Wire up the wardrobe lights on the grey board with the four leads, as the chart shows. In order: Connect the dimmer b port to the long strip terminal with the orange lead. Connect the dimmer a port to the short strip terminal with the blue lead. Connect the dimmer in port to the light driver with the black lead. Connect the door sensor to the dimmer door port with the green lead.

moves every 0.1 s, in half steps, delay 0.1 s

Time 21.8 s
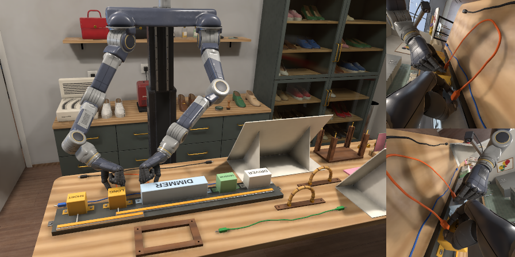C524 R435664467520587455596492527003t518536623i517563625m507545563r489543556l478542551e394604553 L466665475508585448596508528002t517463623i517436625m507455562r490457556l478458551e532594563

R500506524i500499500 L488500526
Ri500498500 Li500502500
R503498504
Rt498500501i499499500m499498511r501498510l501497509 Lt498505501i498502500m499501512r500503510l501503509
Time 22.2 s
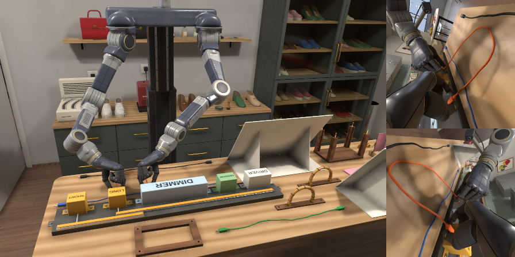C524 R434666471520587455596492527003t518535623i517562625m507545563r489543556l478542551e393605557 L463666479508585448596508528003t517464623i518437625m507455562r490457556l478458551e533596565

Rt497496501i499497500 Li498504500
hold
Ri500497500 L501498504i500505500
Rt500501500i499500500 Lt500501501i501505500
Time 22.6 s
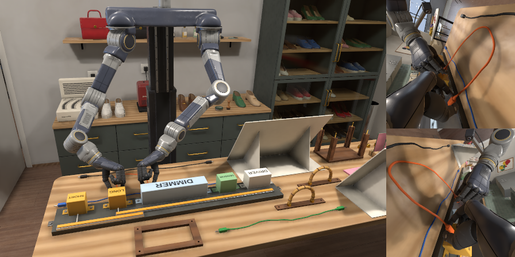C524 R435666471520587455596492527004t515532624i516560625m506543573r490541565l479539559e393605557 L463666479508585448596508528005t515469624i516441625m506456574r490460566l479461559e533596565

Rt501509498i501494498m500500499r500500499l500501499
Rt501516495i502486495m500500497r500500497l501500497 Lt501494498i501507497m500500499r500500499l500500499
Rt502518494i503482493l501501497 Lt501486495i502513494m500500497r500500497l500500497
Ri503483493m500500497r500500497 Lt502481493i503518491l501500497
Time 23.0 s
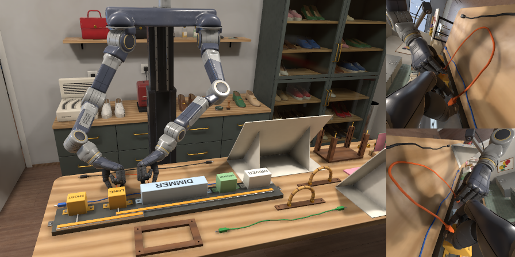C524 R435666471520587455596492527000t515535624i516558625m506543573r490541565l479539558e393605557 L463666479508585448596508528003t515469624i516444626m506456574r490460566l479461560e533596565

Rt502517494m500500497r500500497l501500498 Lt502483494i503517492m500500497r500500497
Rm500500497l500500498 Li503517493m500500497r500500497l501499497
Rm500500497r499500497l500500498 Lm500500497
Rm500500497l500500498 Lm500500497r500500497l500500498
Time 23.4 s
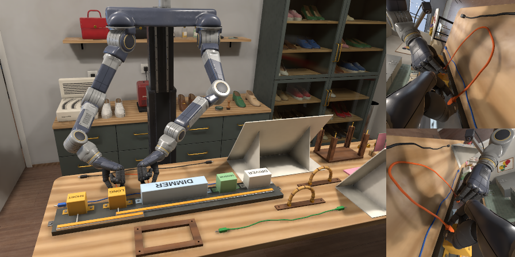C524 R435666471520587455596492527000t515536624i516558625m506544569r491541561l479539555e393605557 L463666479508585448596508528001t515467623i516445625m506456570r490460562l479461556e533596565

Rm500500497r500501497l500501498 Lm500500497r500500497l500500498
hold
Rm500500497r500501498l500501498 Lt502484495m500500497r500499498l500499498
hold
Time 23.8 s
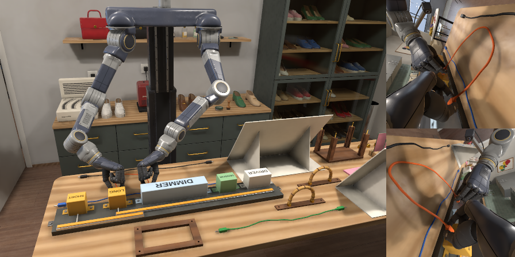C524 R435666471520587455596492527000t515536624i516558625m506544565r490541558l479541553e393605557 L463666479508585448596508528001t515466623i516445625m506456567r490460558l479460553e533596565

Lm500500497r500499498l500499499
Rm500501499r500501499l500501499 L503498506
hold
Li504518492r499499499l500499499
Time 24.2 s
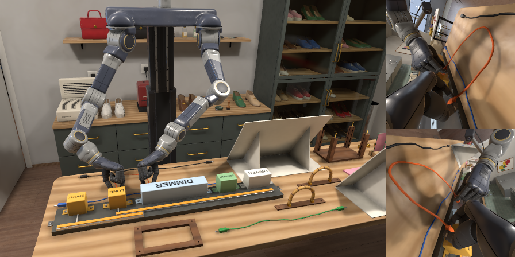C524 R435666471520587455596492527000t515536624i516558625m506544563r490542556l478542551e393605557 L463666479508585448596508528001t515466623i516444625m506455564r490459557l479459552e533596565

hold
hold
hold
R500498500t503521491i504479491 L502496498t504480492i492515493r500499500
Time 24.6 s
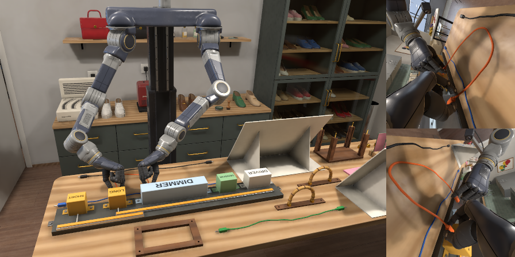C524 R435666471520587455596492527000t515536624i516558625m506545563r490542556l478542551e393605557 L463666480508585448596508528000t513465623i528450624m506456563r490458556l478458551e533596565

R500498498t505533483i507468482m500500501l500500501 L503496495t506468485i494524486l500500501
R501498490t505536481i508465480 L510494486498500498500t507465482i497531481
R502498484498502500500t505536481i508465479 L519492475i503535477
R502496475i508464479m500500499l501500500 L523492466496498501500t509466482i505533478l501500500
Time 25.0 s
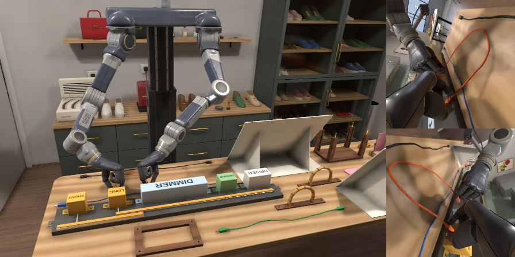C524 R434666471520587456596492527000t516537623i516558625m506545563r490542556l478542552e393605556 L464667480509586449596507528000t512458621i519451623m506456563r490457556l478458551e533596565

R502494469496502501500r499501500 L523486462494496501500t507470483i505530480
R501494465 L526484458t507469483
R502498469 L531484453
Rt502532482i508463478 L531482453
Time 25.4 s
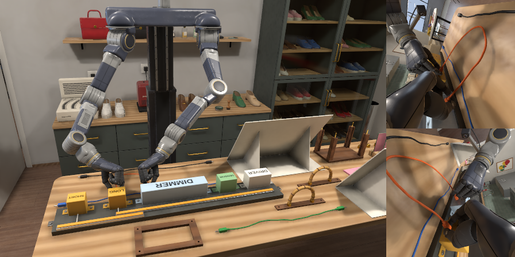C524 R435665467520587455596492527000t518539623i516559625m506545562r490543556l478542551e394603552 L464668479509586450596506527000t512459622i519456621m506456563r490457556l478458551e531595564

R497500482496504501500 L530480455
Lt509467482i505527481m500499499
hold
R500500484t501525488i506470485 L527482462t509468483
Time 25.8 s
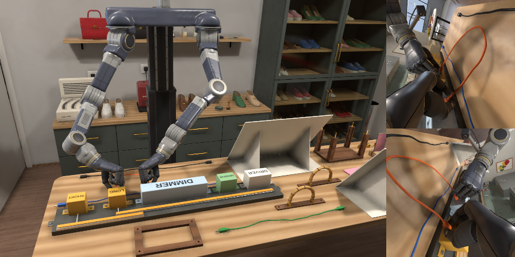C524 R435665467521587454596492527000t517539623i516559625m506545562r490543556l478542551e394602551 L464669479509586449596506527000t511459622i519456621m506455563r490457556l478458551e530595564

R497498494498502500500t500509497i501489497 L514488484498498500500t508476489i503519488m500501503r500501502l501501501
R497498505500502500500t500499500i500501500 L501494506500500500500t506493498i500501499m500501506r500502506l501502505e516496498
R499498504t500498500i500502500 L497496508t505512503i497481504m500502508l500501505
Rt500497500i500503500 Lt505513502i497478503m500500506r500501507l500501503
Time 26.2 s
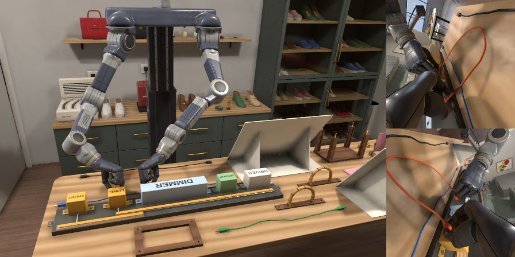C524 R435665467521587455596491527001t517537623i516561626m506545562r490543556l478542551e394603553 L464669479509586449596506527000t511460622i519453622m506456567r490459560l479460555e532595564

R499496504498500500500t500497500i499504500 Li496478503m500500506l500500502
Rt499492500i499507500m500500502r500500503l500499501 L499494506500502500500i497489501m500500503r500501503l500500502
Rt499493501m500499507r500498506l501497503 Li499499500m500500502r500500501l500500502
Rt499495501i500501500m500499505r500499504l500499503 Li500503500
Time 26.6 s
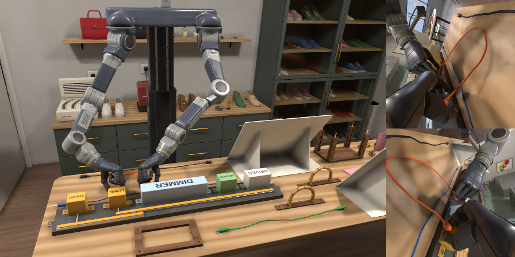C524 R435665467521587454596492527009t517531623i515567625m506544564r490543558l478541552e393604554 L464668479509586449596506527014t515472624i514430626m506456574r490460566l478460558e532595564

Rt499498501m500499507r501497504l500499505
Rm500500505r500498504 Li500502500l500501501
R501494506m500500505l501499504 L501492506
R499488508r500500502l501500502 L499484510
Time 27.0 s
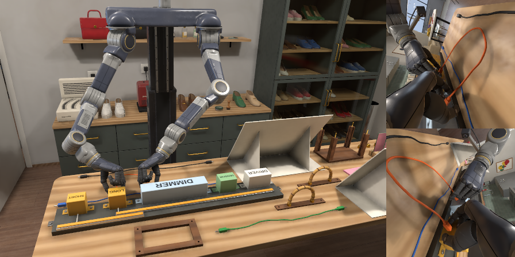C524 R435665467521587454596492527012t515528625i515567626m506543572r490540564l478539558e393604554 L464668480508586449596506527013t515473624i515433626m506456574r490460566l478461559e532595564

R498478512r500501502 L498474514l501500500
R498468516l500500501 L496464517
R497462519 L497454519
R493462519500502500500 L499450522500498500500
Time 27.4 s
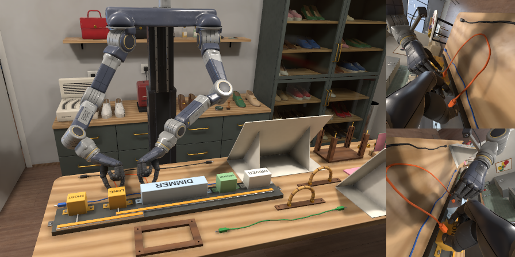C524 R434660470520586454596492527012t515528625i515567626m506543574r490540566l479539560e392605557 L463662482508586449596506526013t515473624i515433626m506456574r490460566l479461559e536595565

R474476514500512500500e485506524 L524464525500488500500
R452492503500524500500e486508530 L552482527500478498500
R439504497500532502500e494510531 L571494530500470498500
R433512496500536502500e498510531 L579498529500466498500
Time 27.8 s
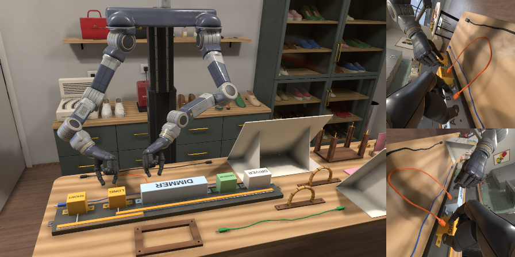C524 R426656471514587452599492515012t515528625i515567626m506543574r490540566l478539560e389607563 L470656487515586450593506537013t515473624i515433626m506456574r490460566l479461559e542600572

R428514492498536502500 L583500528500466498500
R428514492499536504500 L583502528499466496500
R430512492501538504500 L583502528499464496500
R430512492500538502500 L581504529499466496500
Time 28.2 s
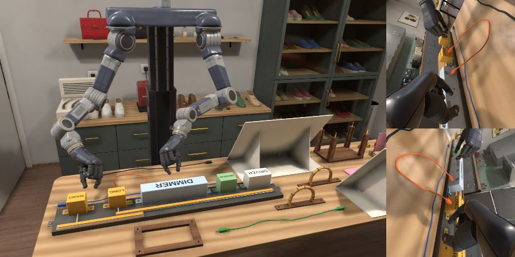C524 R409660469499587450599494487012t515528625i515567626m506543574r490540566l478539560e389609570 L489656494528585456580505560013t515473624i515433626m506456574r490460566l479461559e545610589

R434512491500538502500 L581504527499466496500
R444510492501536504500 L580504523502466498500e487516548
R460506490501536504500 L575504517502466498500e489510534
R476502487499538504500 L570506512501466496500
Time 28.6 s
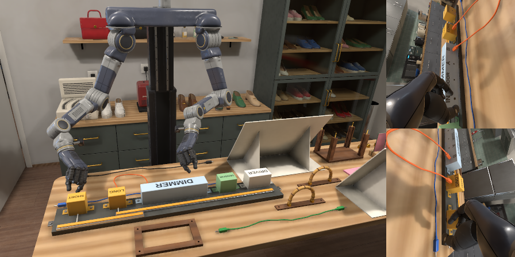C524 R395662467483587453591496459012t515528625i515567626m506543574r490540566l478539560e390611573 L507656499540585465561504579013t515473624i515433626m506456574r490460566l479461559e541615604

R486498488499538504500 L564508509501466496500
R490498489500536502500 L560510507502466498500
R490498489500536502500 L555510506500466498500
R491498491500536502500 L552510507500466498500
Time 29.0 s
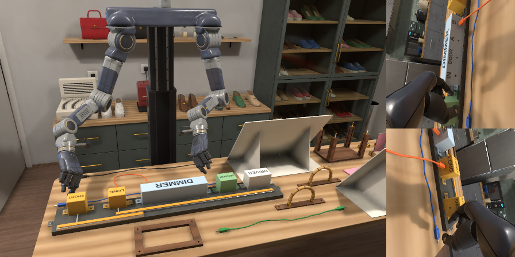C524 R390663464469587460576497435012t515528625i515567626m506543574r490540566l478539560e394613575 L521658501549584478538502592013t515473624i515433626m506456574r490460566l479461559e538617607

R491498491500536502500 L549510505502466498500
R493498491502536502500 L549510505502466498500
R495500491502534502500 L541510504502470498500
R495500493500528502500 L531512504502476498500
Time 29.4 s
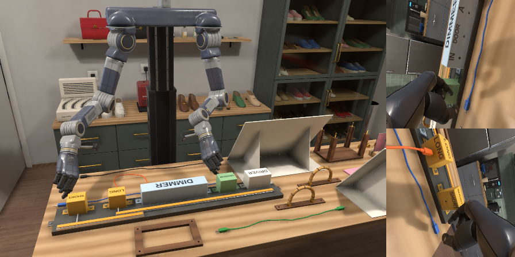C524 R388663462459587472556499417012t515528625i515567626m506543574r490540566l478539560e398614574 L532661502554584492513501599013t515473624i515433626m506456574r490460566l479461559e538616605

R495500497500520502500 L523508503500482498500
R498498500500514500500 L512504502500488500500
L507502503500494500500
hold
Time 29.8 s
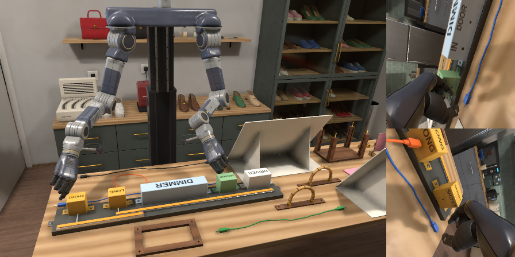C524 R387663461455587478543500410012t515528625i515567626m506543574r490540566l478539560e400614572 L536663503555583500501500600013t515473624i515433626m506456574r490460566l479461559e538616602

hold
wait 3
L500500500
hold
L500500502
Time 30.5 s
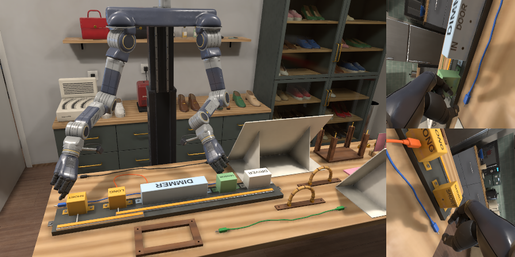C524 R387663461455587478544500410012t515528625i515567626m506543574r490540566l478539560e400614572 L537663503555583500501500600013t515473624i515433626m506456574r490460566l479461559e538616602

hold
hold
R501516504500502502500t500501500i500499500 L500516502500498500500t499499501i500502500
R503534504t500506499i500495499r500500499l501500499 L498534502t500497500i501506499
R505538503t500502500i500497500r500499500l501500500 L498538502500498500500t500498500i500503500
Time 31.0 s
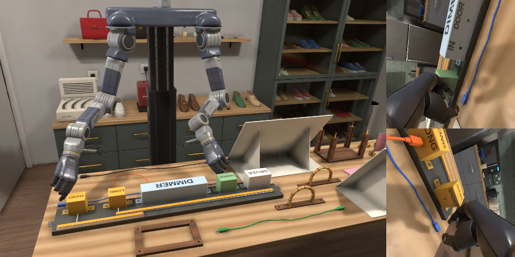C524 R387666461454586479543500410011t515528625i516566626m506543574r490540566l478539560e401614572 L536666503555583500500500600012t515472624i515434626m506456574r490460566l479461559e538615601

R502532502500502500500t500505499i500495499r500500499l500500499 L498534502t500495499i500505499
R501526504t500499500i500501500r500500501l500500501 L500526502t501490497i501509497m500500497r500500497l500500498
R501516504i500501500r500501500l500500501 L500518502t500499500i500502500m500501500r500500501l500500501
R503510504t500503499i500497499l501500500 L500510502t500497499i500504499m500500499r500500499l500500499
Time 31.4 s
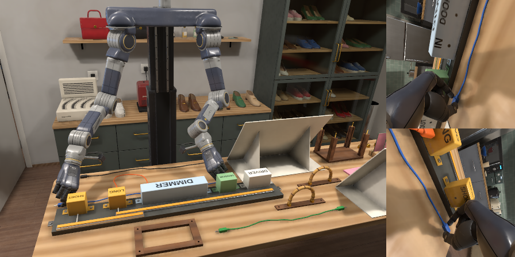C524 R387673461454586479542500409006t516532624i516563625m506543574r490540566l479539560e401614571 L536673503556583501499500600002t515466623i516442624m506456572r490460564l479461558e538615600

R502504502t500501500i500498500r500500499 L501506504t501491498i501510497m500500497r500500497l500499498
R500504502t500504499i500497499l500500499 L502502502t501487496i502513495m500500497r500500497l501500497
Rt501509498i501492498m500500498r500500497l500500498 Lt501491497i502509497m500500497r500500497l501499498
Rt502515495i503486495m500500497l500500497 Lt501491497i502510497m500500497r500500497l501499498
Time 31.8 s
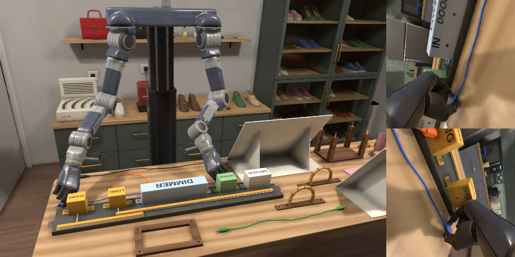C524 R387674461454586479542500409003t515534623i516561624m506543574r490540565l479539559e401614571 L536674502555583500499500600001t515465623i516443624m506456570r490460563l479461556e538615600

Rm500500497r500500497 Lt502489497i502511497m500500497l500500498
Rt501512496i502487495m500500497r500500497l501501497 L501502504t502487496i502512496m500500497r500500497l500500498
Ri501487496m500500497r500500497 Lt502486495i502513495m500500497l500500498
Rm500500497r500500497l501501498 Lt502485495m500500497r500499497l500499498
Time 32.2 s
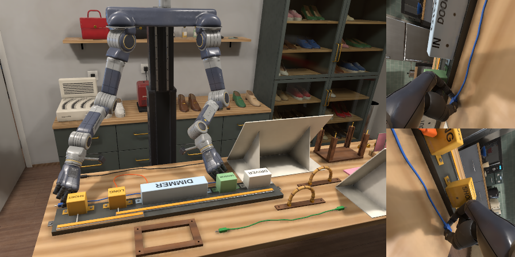C524 R387674461454586478542500409000t515537623i516559624m506543570r490540561l479540555e401614571 L536674502556583500499500600001t515465623i516443625m506456566r490460559l479460554e538615600

Rt502512496m500500497r500501497l500500498 Li502514495m500500497l500499498
hold
Rt502513496i502486495m500500497r500501498l500500498 Lm500499499r499499499l500499499
R499502504 L499502504
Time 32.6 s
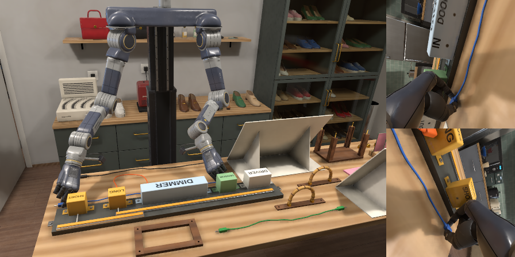C524 R388674461454586478542500409000t515536623i516559624m507543566r490541558l479540553e401614571 L536674502555583500500500600001t515465623i516443625m506456563r490459557l478459551e538615600

R497496505500496502500m500501497r499501498l500501499 L490498503500504500500
R493488507502490502500 L474492502500508500500r500498499
R485480508502482502500t502511496i502489496r500501499l500501499e472494504 L456482502500516500500e504498497
R479474509502476502500t501506498i501494498m500501499r500501499l500501499 L440472503500522500500t502488497i502511496
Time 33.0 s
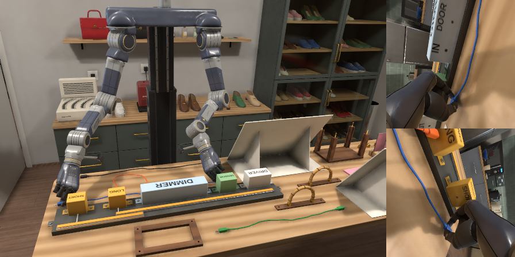C524 R386672462454586477547501412000t515536623i516558624m507544563r490542556l478541552e401614572 L532673502555583498504500600001t515465623i516443625m507455563r490457556l478458551e537615600

R476470516505470503500t501505499i501495499 L423468501500528500500t501493499i501506498m500500499
R478468515505466503500t501505499i500496499 L413468501502532500500t501495499i500505499
R486476514507464503500t502507498i501494498 L423474497502534500500m500500501r500500501
R500484512507464505500t501509497i501492497 L435482495500534500500i501505498m500500501
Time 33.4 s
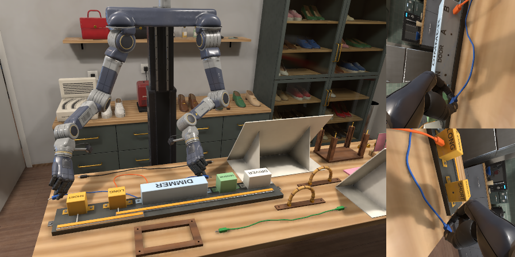C524 R382666464459586469566505425002t515535624i516559625m507545562r490543556l478542551e393612574 L515666502554583486526499597002t515466624i516442625m507455562r490457556l478458551e537615600

R514492512505464505500t501507498i501494498 L447492494500534502500t501492498i501508498
R520494511505464505500t501505499i501496499m500500501 L457498494500534502500
R522498513505462505500 L463500493500534500500t502491498i501508498
R522498511503462506500i501495499r500500501l500500501 L461500494500534500500t502492498
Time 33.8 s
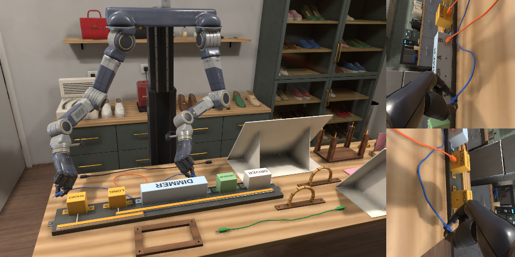C524 R385665466465586462584511447002t515536624i516559625m507545563r490543556l478542551e388610573 L503665499549583473550499586002t515466624i516443626m507455563r490457557l478458551e538615598

R524498511503464506500t501506498i500494498 L461500494500532500500
R524498511503464506500 L460500492500534502500t502491497e519488475
R524498509503464506500 L462500491500534502500t502492498e522484469
R524498509503464506500 L464500489500534500500
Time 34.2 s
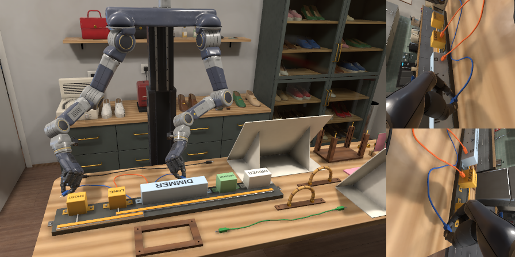C524 R390665468473585455595516473001t515536624i516559625m507545563r490543557l478542552e386608571 L493665497540583461571499570001t515465624i516442626m507455563r490457557l478458551e540613595

R524498509503464506500 L462500489500534500500
R524498509501464506500 L462500489500534502500t502490497i502509497
R523498507501464506500 L462500489500534502500t501492497i501507497r500500499
R525498502501466506500 L464498487500532500500t501490497i501509497
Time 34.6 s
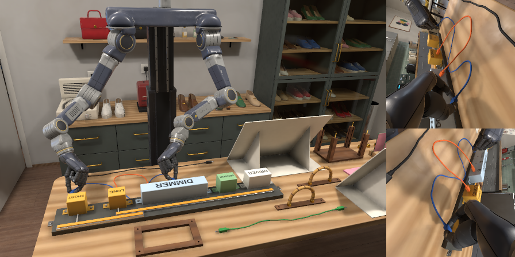C524 R395665469482584449598521500001t515536624i516559625m507545563r490543557l478542552e384605567 L484665493529583453587498550001t515466624i516443626m507455563r490457556l478458551e544608586

R524498498499468506500e490482473 L469498484500530500500t502489496i502511496
R520498497499474504500 L477500483500524502500t502487496i502512496m500500499
R516498496501482504500 L486500486500518502500t502486495i502514495
R512496496500488502500 L490498489500512500500t502491498i501509497
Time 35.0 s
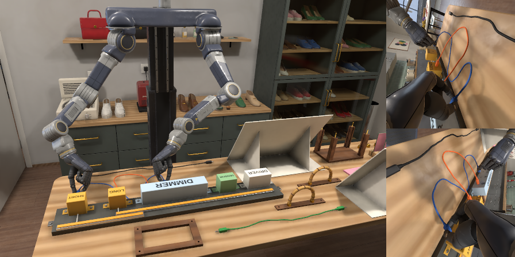C524 R400665468490584446594525522001t515536624i516559625m507545563r490543557l478542552e382602562 L477666489519583448595498531001t515465624i516443625m507455563r490457556l478458551e547600575

R506496499500492500500 Lt502493498i501507498
L500498502m500500501
hold
Lr500500501
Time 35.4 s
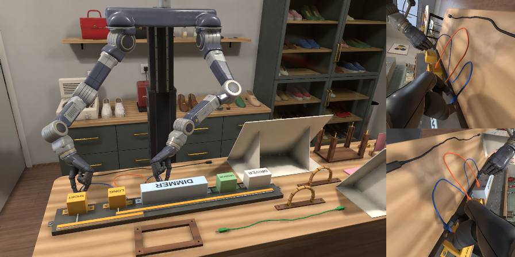C524 R401665467493584446593525526001t515536624i516559625m507545563r490543557l478542552e382601559 L476665488517583447596498527002t516466624i516442626m507455563r490457556l478458551e547597571

hold
R502498502 L500498502500502500500
R504498497498498502500 L502496500500506500500
R503498493498494502500 L504494497500508500500
R505498493500490500500 L503494495500510500500
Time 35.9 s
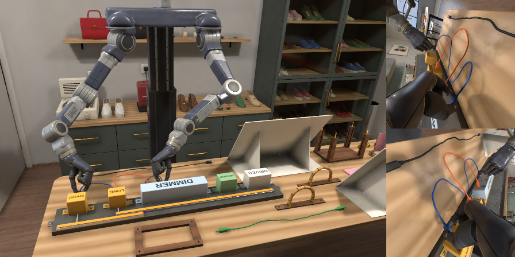C524 R401665466493583445593526527001t515536624i516559625m507545563r490543557l478542552e382601559 L476665487516583447597498525002t516466624i516442626m507455563r490457557l478458551e547595570

R505496493500492500500 L503496495500508500500
R505496493500496500500 L503496495
R503496493 L503498495
R505496493 L505498493e496484484
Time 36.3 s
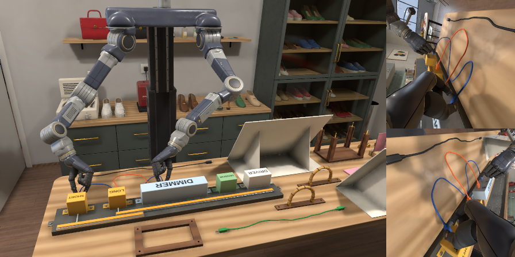C524 R402665464495584445591526532001t515536624i516559625m507545563r490543557l478542552e383599555 L477665486513583446598498520002t516466624i516442626m507455563r490457557l478458551e548591566

R505496493 L505498493
R505496491 L505498493
R504496489 L505498491t499492498i501509497
R505498491t499507498i501493498 L506498489t499490497i502511496
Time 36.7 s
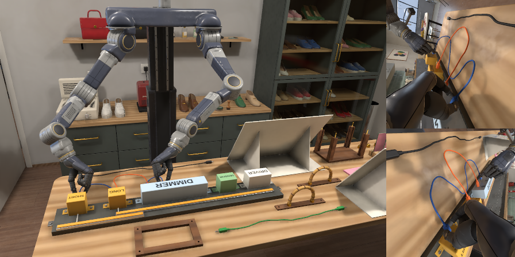C524 R403664462496584445591526532001t516536624i516559625m507545563r490543557l478542552e384598553 L477665484513583446598498520001t517465624i516442626m507455563r490457557l478458551e548589564

Rt499506498i501494498 Lt498492498i501509497r500500499
Li501508498
Ri501493498
Rt499507498 Lt499491497i501510497
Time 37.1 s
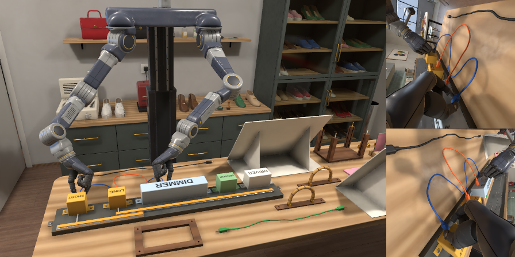C524 R403664461496584445591526532001t516536624i516559625m507545563r490543557l478542552e384597552 L478665482513583446598498520001t516465624i516443626m507455563r490457556l478458551e547588563

Rt499506499i501494499 Lt500488496i502512495
Rt499509497i501491497m500499501 L502498502t500483493i503518492
R502498498t500516494i503484494l501499500 L504498499t502471487i506528485m500500501r500500501l501501501
R501498494t501524490i504476489 L507500495t504461479i508537477
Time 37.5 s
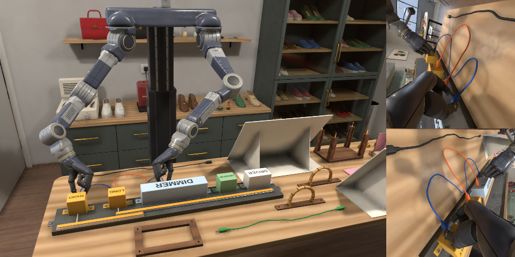C524 R403664461496584445591526532001t516536624i516559625m507545563r490543557l478542552e384597552 L478665482513583446598498520001t516465624i516443625m507455563r490457556l478458551e547588563

R502498488498500500500t502527488i505473487l501500500 L510500488m500500499
R503498481t503530485i505469483m500501499r500500499 L515500482r500500499l500499500
R504498475496500501500t503533482i504466480l500501499 L523502474498498498500l500499499
R504498469t504535481i507464478 L524504470498496498500t503463480
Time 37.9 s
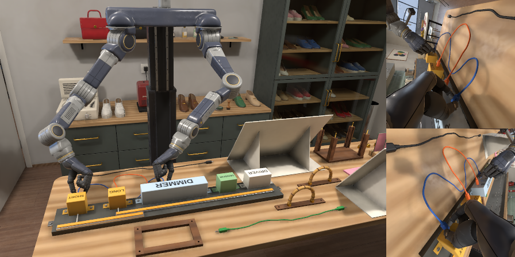C524 R403664460496584445591526532000t516538623i517559625m507545564r490543557l478542552e385596549 L479665481513583446598498520000t517464624i516443625m507455563r490457557l479459552e546587562

R503498465496502501500i507463478 L529506463
R503500467t502533482i507463478 L524508470t503467482i508540476
R504498471t503533481 Lt503467481
hold
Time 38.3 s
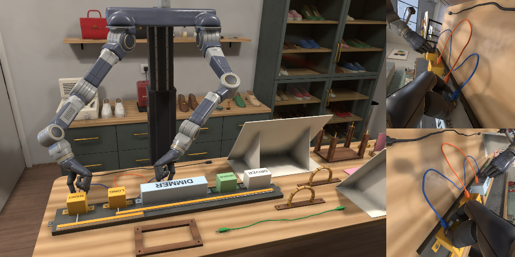C524 R403664458496584445591526532000t518540622i517560625m507545563r490543556l478542551e387594546 L480665479513583446598498520000t518460622i517440626m507455563r490457556l478458551e544588562

hold
R502500490496502501500t501523489i504474488 L506502489498498498500t501477490i504529487e501490494
R505500505498502500500t500506498i501493498 L492500501500500500500t500495498i501507498e505486491
R507500507t500499500i500501500 L490500503t500501500i500499500
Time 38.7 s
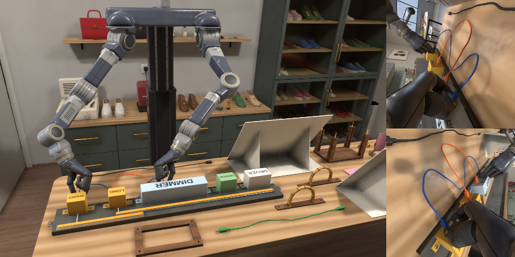C524 R403664458496583445591526532000t518540623i516560625m507545563r490543556l478542551e386594546 L480665479513583446598498520000t518460622i517440626m507455563r490457556l478458551e545587562

Rt501499499i501503500 Lt500501500i500497500
Rt500499499i500504500 Lt499501499i499495500
L499498504t499502499
R503498504500500500500t499501500 Li499496500
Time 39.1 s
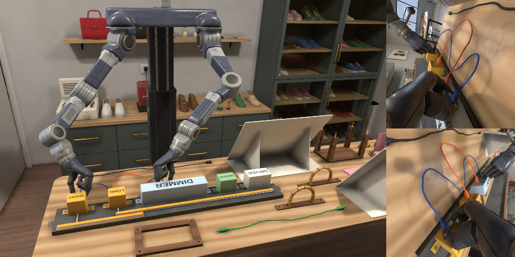C524 R404664458495583445591526531003t519535623i517562625m507545563r490543556l478542551e385596549 L479665479513583446598498520003t519464623i517438626m507455563r490457556l478458551e546586561

R501498506t496495502i498501501m499498511r500498510l501497509 L499498506
R495502521t497499501i499498500l501497508 L495500521i500498500
R491506534t498505499i500493498m500499505r500499505l501499504 L491504538t497505502i499501500m499501512r500503510l501503509
R489506534t499499500i500499500m500500502r500500502l500500502 L491504538t498499500i500508498m500501511r500502509l501503508
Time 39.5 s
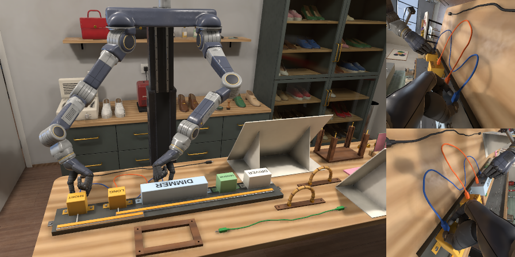C524 R404665459495583445591526531006t516532624i516564626m506543572r490541564l479539558e385597551 L479665480513583446598498520007t518466622i516434626m507455563r490457556l478458551e546586561

R492502525i499501501 L494502529t500488497i502517495m500500505r500501504l500501504
R496500515t500496501i499502501 L496498517t502478492i504524491m500500497r500500497l500499498e503502504
Rm500501501 Lt501485495i502513495r500500497e500496498
Lt500491498i501507498m500500497r500500497l501499498
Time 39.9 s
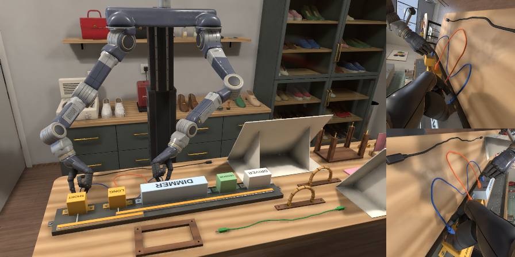C524 R401666465495583445591526531006t515532624i515563626m506543573r490541566l479539559e383600556 L477666486513583446598498520000t516462622i517446623m506456571r490460563l479460557e548588564

L500500502t500493498i501505498m500500497r500500497l501499498
Rt500501500 Lt499497499i500503499m500500497l500499498
Lt499498500i500502500m500500497r500499497l500500498
Lt499500501i500500501l500500498
